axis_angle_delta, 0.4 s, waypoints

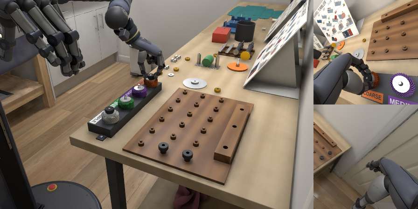R 440 -278 331, 0 0 -100, 100 0 0, 96, tips 15 -12 123, 21 106 124, 4 106 125, -13 107 122, -28 104 102. L 443 247 75, 0 0 -100, -92 -40 0, 21, tips 15 -28 126, 23 -64 126, 7 -64 126, -10 -40 66, -21 -39 60. Base. Camera 703 -587 472, -24 83 -51, 96 27 -1

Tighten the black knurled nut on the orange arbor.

right position: 0.0 0.1 -0.1; rotation: -0.43 -0.70 -0.57 0.1
left position: -0.1 0.1 0.0; rotation: -0.01 0.02 -1.00 26.7; gripper: 0.2; thumb: 0.3 -2.8 -1.1; index: -0.1 1.1 -0.5; middle: -0.1 1.2 -0.6; ring: 0.0 0.0 -0.3; little: 0.0 0.0 -0.3
base: -0.1 0.0 0.0
